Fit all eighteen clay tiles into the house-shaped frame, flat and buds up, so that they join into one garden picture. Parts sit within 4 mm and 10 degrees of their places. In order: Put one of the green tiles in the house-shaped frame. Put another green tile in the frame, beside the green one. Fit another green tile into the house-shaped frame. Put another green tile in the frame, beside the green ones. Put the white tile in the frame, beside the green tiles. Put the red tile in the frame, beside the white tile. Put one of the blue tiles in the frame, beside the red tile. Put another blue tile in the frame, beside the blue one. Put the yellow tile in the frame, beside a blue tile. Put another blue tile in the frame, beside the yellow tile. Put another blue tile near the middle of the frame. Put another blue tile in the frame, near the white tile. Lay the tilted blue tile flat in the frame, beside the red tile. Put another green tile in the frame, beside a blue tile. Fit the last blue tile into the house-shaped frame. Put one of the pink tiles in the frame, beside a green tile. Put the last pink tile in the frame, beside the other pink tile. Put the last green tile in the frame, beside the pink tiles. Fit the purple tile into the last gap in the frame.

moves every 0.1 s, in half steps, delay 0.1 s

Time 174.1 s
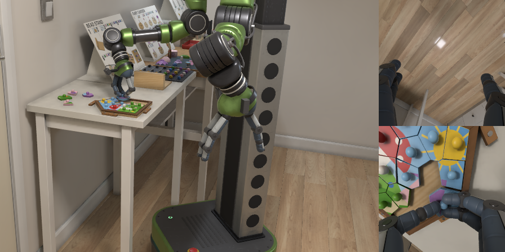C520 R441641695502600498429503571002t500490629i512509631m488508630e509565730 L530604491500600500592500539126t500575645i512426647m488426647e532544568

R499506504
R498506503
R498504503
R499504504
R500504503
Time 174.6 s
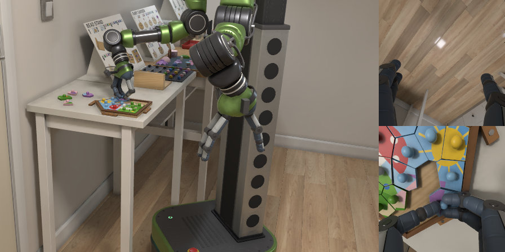C520 R440642695501600498429503571002t500490629i512509631m488508630e508566730 L530604491500600500592500539126t500575645i512426647m488426647e532544568

hold
R500502503
hold
hold
hold
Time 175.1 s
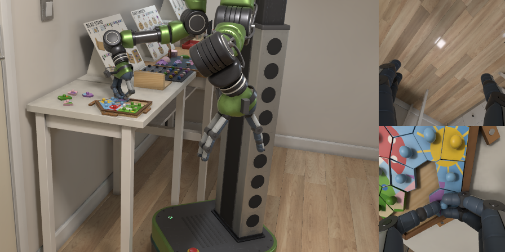C520 R440643695501600498429503571002t500490629i512509631m488508630e508566730 L530604491500600500592500539126t500575645i512426647m488426647e532544568

Rt500501499i500499499
Rt500499500i500501500m500502500
Rt500497500i500503500m500504500
Rt500496501i500504500m500505500
Rm500504500
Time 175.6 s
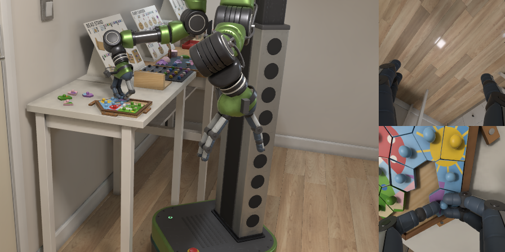C520 R440643695501600498429503571005t500488629i512511631m488510630e508566730 L530604491500600500592500539126t500575645i512426647m488426647e532544568

hold
R502496501t500498500
R502490501
R500484503t500499500
R499478504500502500500
